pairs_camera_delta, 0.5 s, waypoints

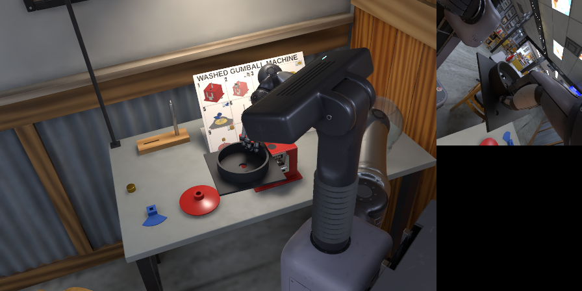R 99 5 1087, -5 94 33, -47 27 -84, 0, tips 13 32 104, 18 44 106, 2 43 104, -11 46 102. Base. Camera 1715, -11 -78 -61

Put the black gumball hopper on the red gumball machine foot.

position x=+0 y=+0 z=-2 rotation rx=-0.2 ry=-0.1 rz=+0.1 grip=+1 thumb thumb_x=+2 thumb_y=+31 thumb_z=-17 index index_x=-2 index_y=-22 index_z=-12 middle middle_x=+2 middle_y=-6 middle_z=-3 ring ring_x=+1 ring_y=-4 ring_z=-2 | base forward=+19 left=-39 turn_left=+0.0
